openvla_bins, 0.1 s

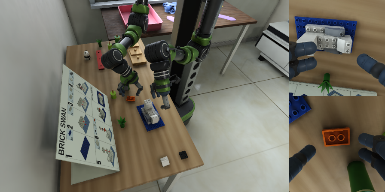R -77 -15 875, -2 65 76, -100 -6 2, 59, tips 0 -39 145, 12 38 146, -12 38 146. L 67 30 730, -3 65 76, 35 72 -60, 50, tips 0 34 131, 12 -33 132, -12 -33 133. Base. Camera 1464, 2 -65 -76

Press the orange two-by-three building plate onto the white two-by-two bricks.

128 131 131 128 128 128 121 128 128 128 128 128 128 128 128 128 128 128 128 128 128 128 102 128 128 128 128 128 128 128 128 128 128 128 128
